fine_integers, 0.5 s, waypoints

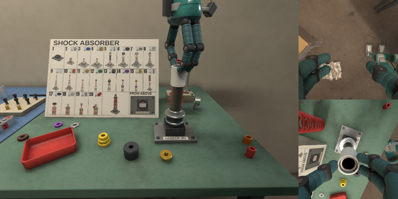R 361 -366 213, -2 -2 -100, -92 40 1, 30, tips 0 -25 145, 12 22 146, -12 23 147. L 316 464 308, 0 0 -100, 0 -100 0, 60, tips 0 39 145, 12 -38 146, -12 -38 146. Base. Head -46 25. Camera 172 -66 276, 63 -65 -42, -72 -70 0
36072,-36643,21272,17061,-26094,55,3020,0,-2506,14541,1152,2186,14644,-1151,2263,14664,31641,46397,30752,-31405,22,2,5957,0,3896,14534,1152,-3770,14611,-1152,-3770,14610,0,0,0,-7984,4311

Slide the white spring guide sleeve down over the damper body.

35924,-36673,15035,17062,-26114,58,1499,0,-1906,14441,1151,1797,14531,-1152,1667,14469,31635,46399,30760,-31426,17,0,6004,0,3925,14537,1152,-3799,14611,-1151,-3799,14611,50,-9,5,-7975,4311
